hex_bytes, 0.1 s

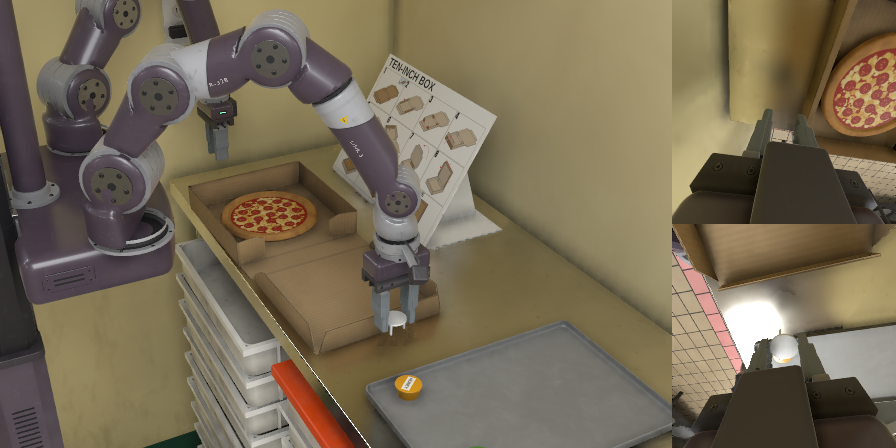R 89 799 1108, 1 100 -1, 88 0 47, 39. L -266 797 1737, 0 100 -1, 48 -1 -88, 33. Base. Camera 1788, 0 49 87, 100 0 0

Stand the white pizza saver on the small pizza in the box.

97B8137FF800800800A16800800800800800800A6D800800800
